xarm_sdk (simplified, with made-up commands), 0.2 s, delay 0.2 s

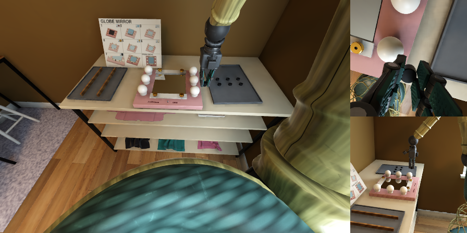R 570 -341 133, 0 -1 -100, -34 -94 1, 20. Base. Head -19 52. Camera 121 -25 521, 58 -20 -79, -33 -95 0
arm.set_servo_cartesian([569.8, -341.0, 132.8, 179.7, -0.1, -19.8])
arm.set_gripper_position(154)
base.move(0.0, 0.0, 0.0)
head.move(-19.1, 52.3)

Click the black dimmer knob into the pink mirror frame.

arm.set_servo_cartesian([589.5, -238.5, 133.1, 180.3, -0.1, -19.8])
arm.set_gripper_position(3)
base.move(-0.1, 0.0, 0.0)
head.move(-19.0, 52.3)
